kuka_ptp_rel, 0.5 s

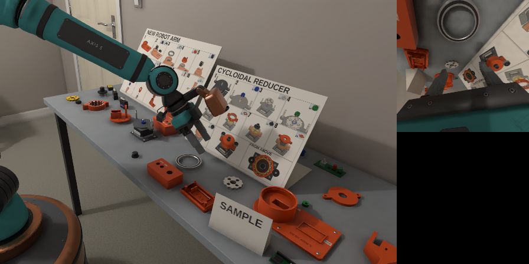R joints 58 1 117 -23 29 36, 385 -610 91, 13 -58 -80, 98 22 0, 74. Camera -305 -900 508, 81 36 -45, 43 -90 5

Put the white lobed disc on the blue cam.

PTP_REL {A1 5.54, A2 6.00, A3 -3.88, A4 6.71, A5 -4.36, A6 -11.64}
